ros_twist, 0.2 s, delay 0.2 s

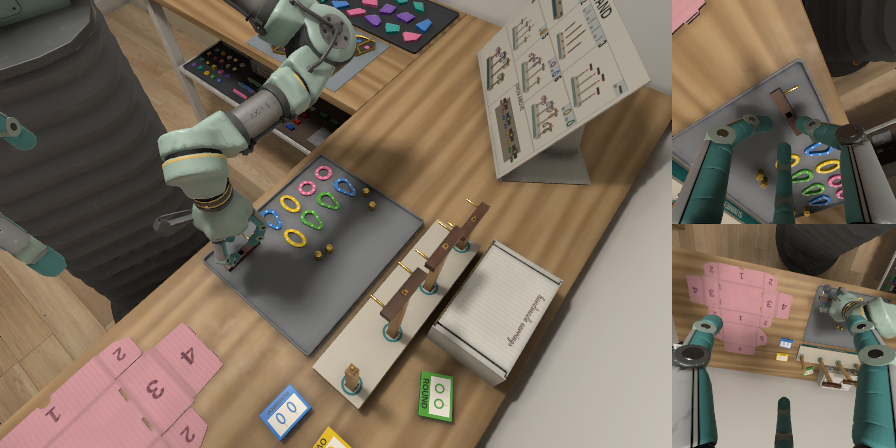R 452 23 436, 0 0 -100, 0 100 0, 142, tips 0 -82 147, 71 41 147, -71 41 147. L 349 189 61, 0 0 -100, -94 -33 0, 32, tips 0 24 147, 20 -12 146, -21 -12 147. Base. Camera 742 191 690, -46 23 -86, 50 87 -3

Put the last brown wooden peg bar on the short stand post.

right_twist: {linear: {x: 0.000, y: 0.000, z: 0.000}, angular: {x: 0.00, y: 0.00, z: 0.00}}
right_gripper: {position: 0.142}
right_thumb: {thumb_x: 0.000, thumb_y: 0.000, thumb_z: 0.000}
right_index: {index_x: 0.000, index_y: 0.000, index_z: 0.000}
right_middle: {middle_x: 0.000, middle_y: 0.000, middle_z: 0.000}
left_twist: {linear: {x: 0.002, y: 0.000, z: -0.050}, angular: {x: 0.00, y: 0.00, z: 0.00}}
left_gripper: {position: 0.032}
left_thumb: {thumb_x: 0.000, thumb_y: 0.000, thumb_z: 0.000}
left_index: {index_x: 0.000, index_y: 0.000, index_z: 0.000}
left_middle: {middle_x: 0.000, middle_y: 0.000, middle_z: 0.000}
cmd_vel: {linear: {x: 0.000, y: 0.000}, angular: {z: 0.00}}
